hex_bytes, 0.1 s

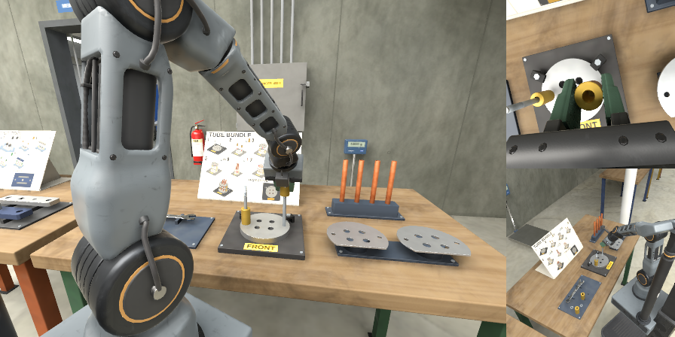R 87 225 610, 14 80 59, 97 0 -23, 27. Base. Camera 392, 0 28 96, 100 1 0

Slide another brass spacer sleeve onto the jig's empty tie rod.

77E8008AA800800800FFF800800800
